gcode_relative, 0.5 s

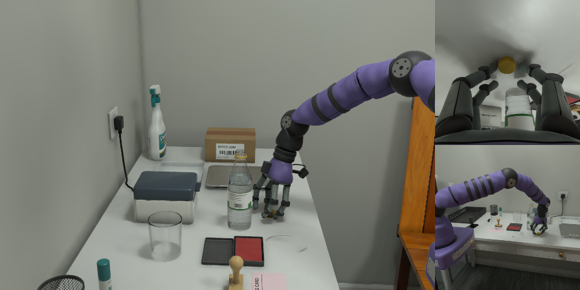R 513 473 21, -13 28 -95, -90 -43 0, 35, tips 18 -24 147, 18 26 147, -18 26 147, -18 -26 147. Camera -657 536 614, 94 6 -33, 6 -100 0

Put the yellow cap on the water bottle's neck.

G91 G1 X0.4 Y0.1 Z-2.1 A0.0 B0.0 C0.0 S9.8
M100 (thumb) -0.2 17.1 -7.0
M100 (index) 0.0 -23.9 -9.8
M100 (middle) 0.0 -22.5 -9.0
M100 (ring) 0.0 22.5 -9.0
